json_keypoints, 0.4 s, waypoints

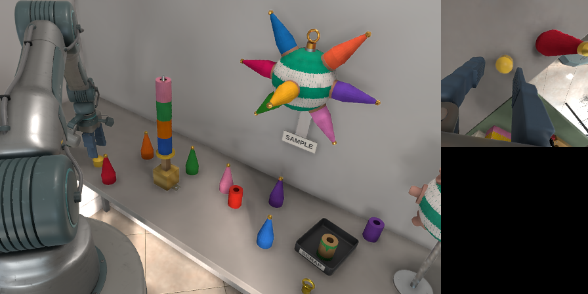R 476 491 66, 1 0 -100, -90 -44 -1, 54. Base. Camera -108 -385 799, 70 43 -57, 56 -83 7
{"arm": {"points": [474.9, 490.9, 186.5, 509.6, 507.5, 66.9, 442.8, 475.0, 66.1]}, "base": [0.0, 0.0, 0.000]}

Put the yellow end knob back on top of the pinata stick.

{"arm": {"points": [479.1, 494.0, 136.6, 513.8, 509.6, 16.9, 445.9, 479.4, 16.3]}}
